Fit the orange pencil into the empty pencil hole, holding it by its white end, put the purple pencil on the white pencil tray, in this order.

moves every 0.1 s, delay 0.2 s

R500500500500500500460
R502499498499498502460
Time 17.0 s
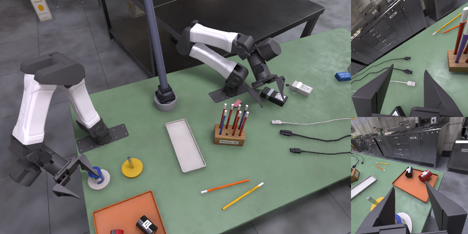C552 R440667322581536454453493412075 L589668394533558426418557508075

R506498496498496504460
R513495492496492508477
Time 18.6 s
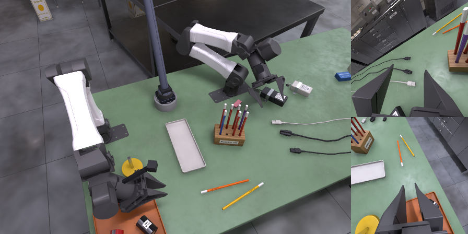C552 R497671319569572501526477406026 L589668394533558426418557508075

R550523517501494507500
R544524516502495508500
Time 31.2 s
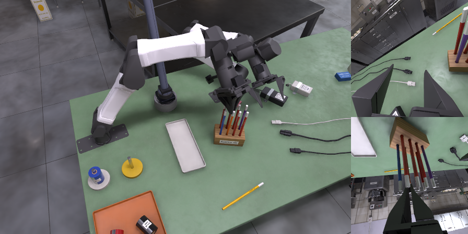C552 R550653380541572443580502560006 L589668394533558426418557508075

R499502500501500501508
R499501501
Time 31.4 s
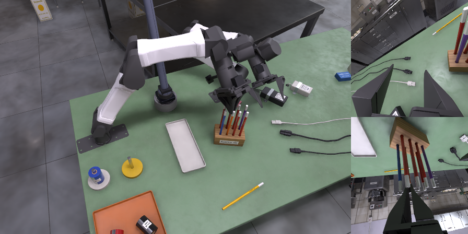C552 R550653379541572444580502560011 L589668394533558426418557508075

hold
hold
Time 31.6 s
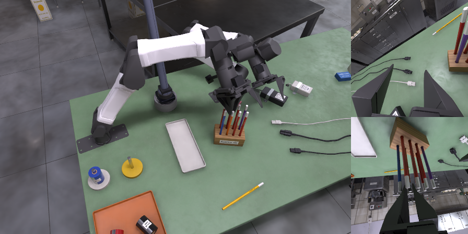C552 R550653380541572444580502560014 L589668394533558426418557508075

hold
hold
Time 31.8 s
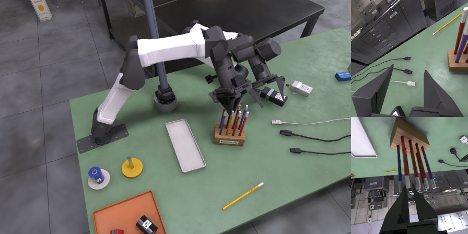C552 R550653380541572444580502560014 L589668394533558426418557508075

hold
hold
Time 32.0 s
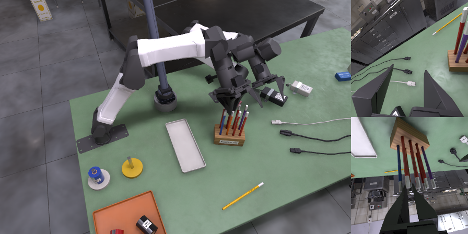C552 R550653380541572444580502560014 L589668394533558426418557508075

hold
R499500501 L500500500500500500460
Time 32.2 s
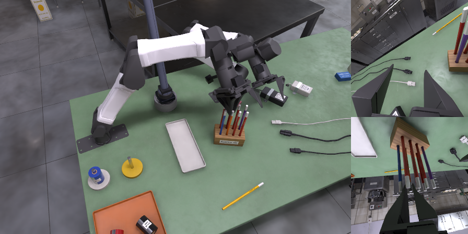C552 R550653380541572444580502560014 L589668394533558426418557508075

R499497501 L498498499501503497460
R498494502 L496496497503506494460
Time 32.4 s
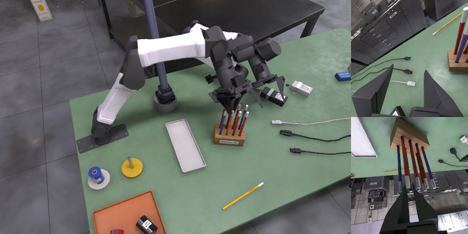C552 R550653380541572444580502560014 L589668394533558426418557508075

R495488503 L494492496505511490471
R491485503 L492489494507515486500
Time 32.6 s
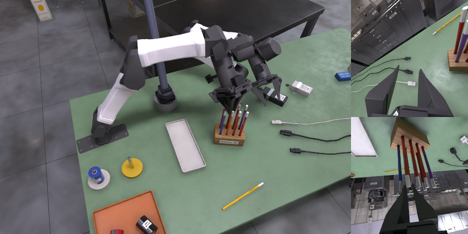C552 R549652380540572444580502560014 L589668394533558425420559511038

R481485500500501501500 L491487493509518482500
R471487494 L490487493510520480500
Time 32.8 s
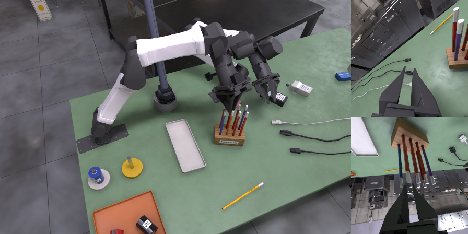C552 R548650380541572444580502560014 L588666393531558425425564519020

R459491488499502501500 L490487493510521480500
R450496485499502501500 L489487494509521480500
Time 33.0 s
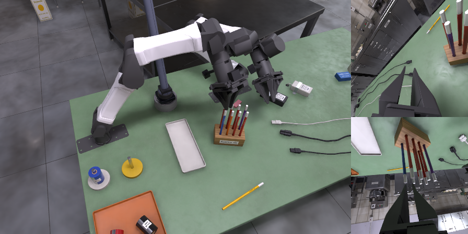C552 R545647380540573444580502560014 L586663391528559425437571532020

R444500481499502500500 L489487495509521480500
R442502480 L489487497508521480500
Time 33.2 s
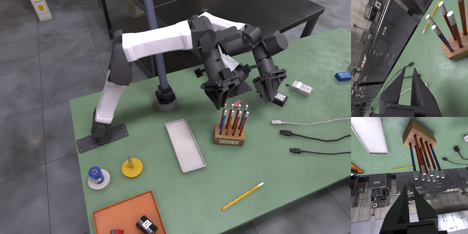C552 R536646378539573443581503559014 L583661390525561425452575545020

R440502479499501498500 L489487497508521480500
R440502480499500497500 L488488498507521480500
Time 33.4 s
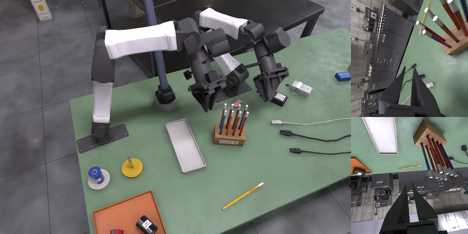C552 R526646374538572443582503558014 L581658389523562425469578554020

R440500480499500497500 L489488498507522480500
R441499481499499497500 L489489499507522479500
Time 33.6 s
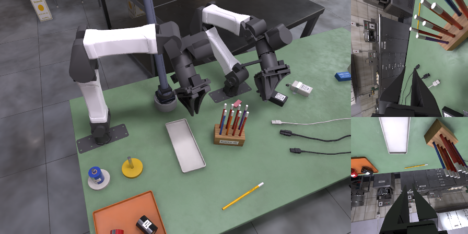C552 R515646371539571442582502557014 L579656389520563425487578561020

R442499481499499496500 L490490500506522479500
R442501480500498496500 L490491501505522480500
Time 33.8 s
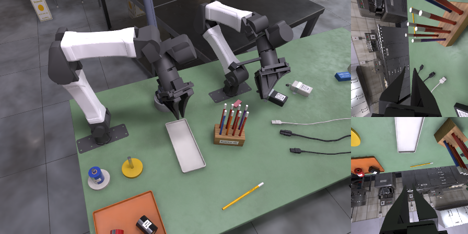C552 R503646367541570441582501557014 L576654389517563425507576565020

R442503480 L490491501504522480500
R442504480501499499500 L491492502504522479500
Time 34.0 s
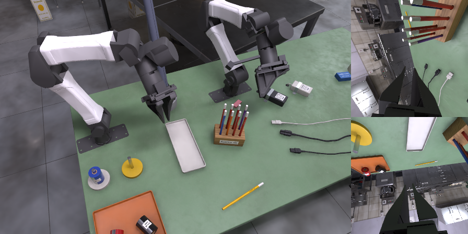C552 R492645363543568441582499558014 L574652389514564425527571565020

R442505479501501499500 L491493503503522479500
R441505480 L491494503503522479500
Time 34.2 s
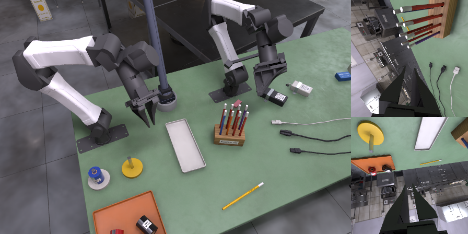C552 R481646359544568441581497558014 L572650389511564424545565562020

R443504483499502500500 L491495503502522479500
R448503486497502500500 L491496504502523479500
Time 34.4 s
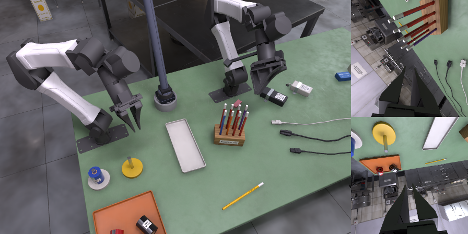C552 R470647355544568441582497557014 L570649390509564424562556555020

R460501491496502500500 L491497505501523480500
R472500495496501500500 L490498505501523480500
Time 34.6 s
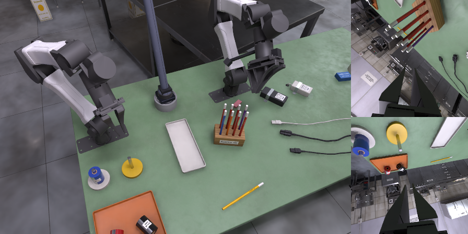C552 R460647351543567439583497556014 L569648390506564424576546545020

R486500498 L491498506501523480500
L491498506500523480500
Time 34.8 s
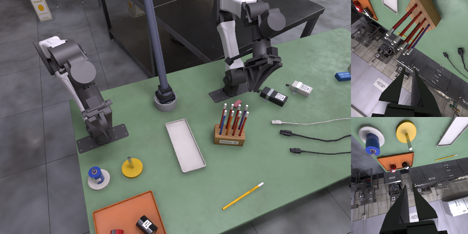C552 R452647349542565436584499554014 L567648391503564423588535532020

R498501501500500500500 L492499506500521481500
R499501501 L493500504500519483500
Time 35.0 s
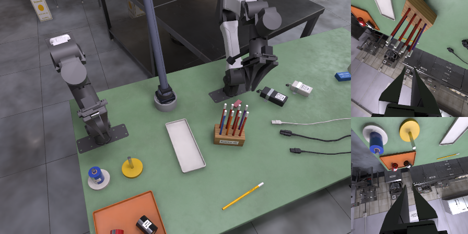C552 R450647349542564435584500554014 L565647392499564423596523518020

L495502501500515486500
L496505497499510490500
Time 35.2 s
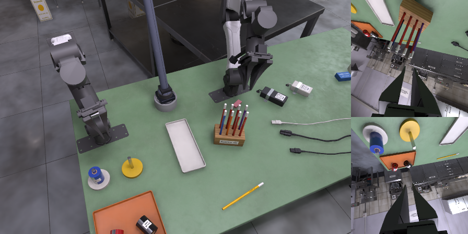C552 R450647349542564435584500554014 L563647393496564423599511504020

L498506495500505495500
L499506494500502498500
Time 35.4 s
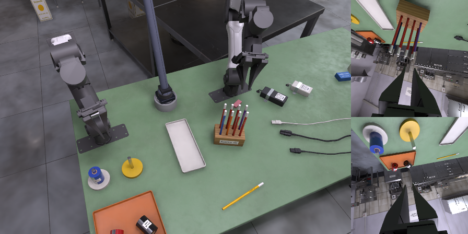C552 R450647349542564435584500554014 L562647393494564424600503494020

hold
hold
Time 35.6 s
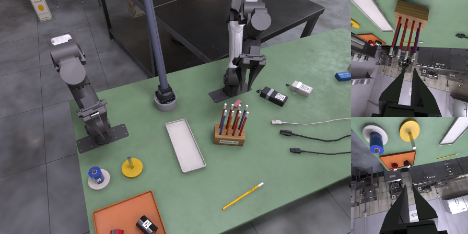C552 R450647349542564435584500554014 L562649392493565424600500492020

hold
L502504497500500499500
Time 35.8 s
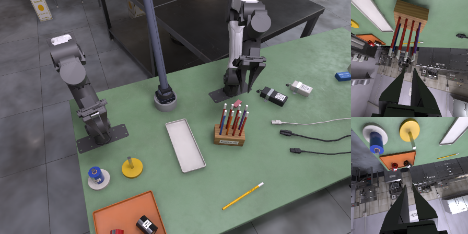C552 R450647349542564435584500554014 L562649392493564424600500492020

L504508495
L505511493501500498500
L505512492501500498500
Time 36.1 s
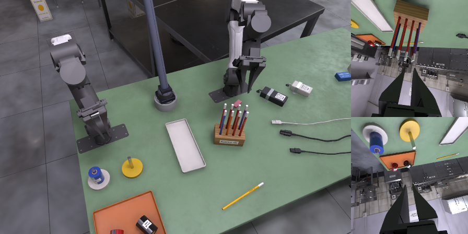C552 R450647349542564435584500554014 L562650391494565424600500492020

L504513491501500498500
L504513491500500498500
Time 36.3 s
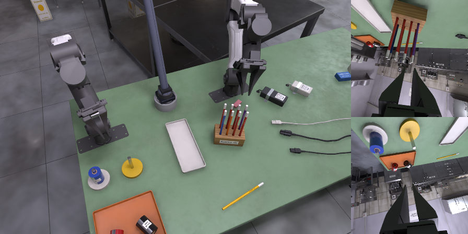C552 R450647349542564435584500554014 L563652390495565424600499492020

L502513490
L501513490
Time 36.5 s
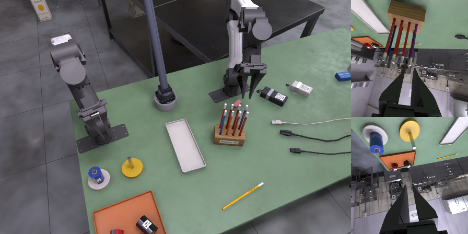C552 R450647349542564435584500554014 L564654389496566425600498492020

L500512491
L500511493
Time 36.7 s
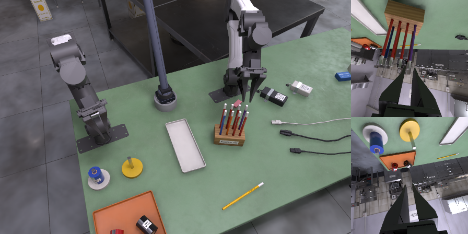C552 R450647349542564435584500554014 L564657387496566425600497492020

L500507496
L500503498
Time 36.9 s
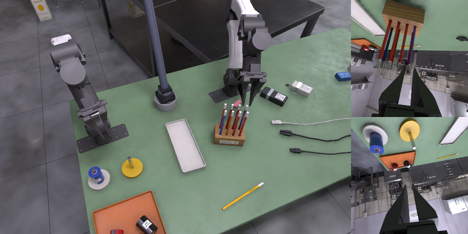C552 R450647349542564435584500554014 L564659385496566425600497492020

hold
hold
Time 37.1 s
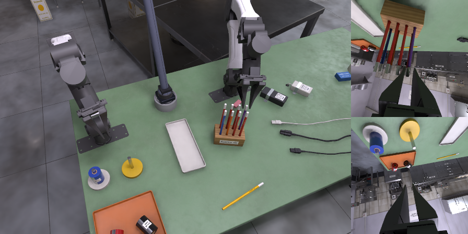C552 R450647349542564435584500554014 L564661384496566425600497492020

L500499497499500499480
L500497495
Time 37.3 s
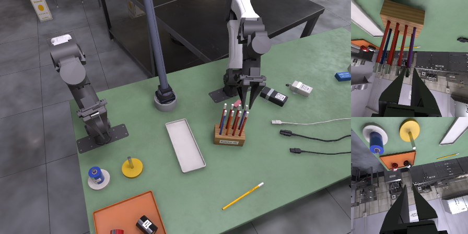C552 R450647349542564435584500554014 L564661384496566425600497492020

L500493496
L501488498499500500500
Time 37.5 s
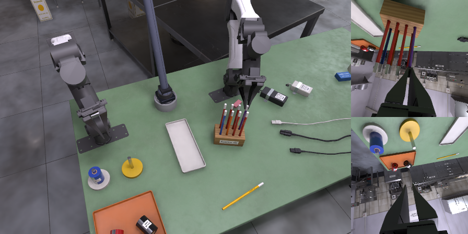C552 R450647349542564435584500554014 L564660384496565424600496492006

L500480499
L499474499
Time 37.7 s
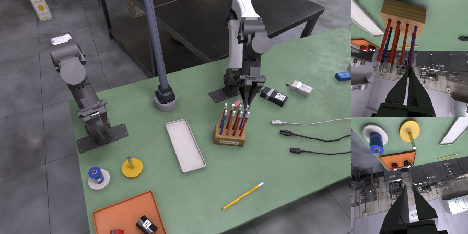C552 R450647349542564435584500554014 L564659383496565424600496492006

L500470500
L500470502
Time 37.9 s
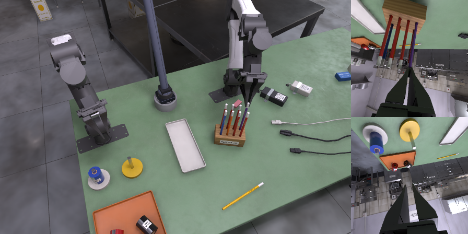C552 R450647349542564435584500554014 L564655383496565424600496492006

L500473508
L499477514
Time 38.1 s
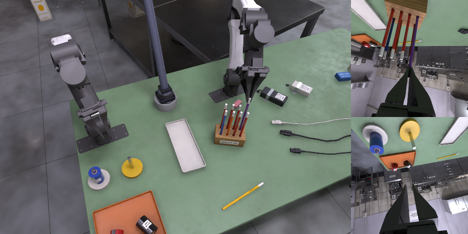C552 R450647349542564435584500554014 L564650383496565424600496492006

L494484518501499500500
L485491519
